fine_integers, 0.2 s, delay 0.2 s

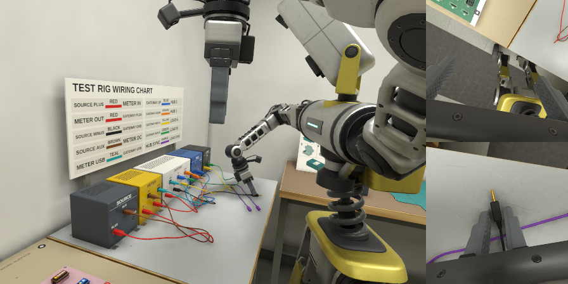R 189 -421 25, -50 -7 -87, -14 99 0, 19. L 343 242 423, 0 0 -100, 0 -100 0, 110. Base. Camera 329 635 453, 5 -98 -20, -100 -7 6
18879,-42116,2476,1833,-26107,453,1886,34346,24159,42276,31413,-4,10,11000,0,0,0

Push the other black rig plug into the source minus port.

18361,-42196,1525,1844,-26129,449,1886,34351,24159,42273,31416,-5,10,11000,21,-13,6
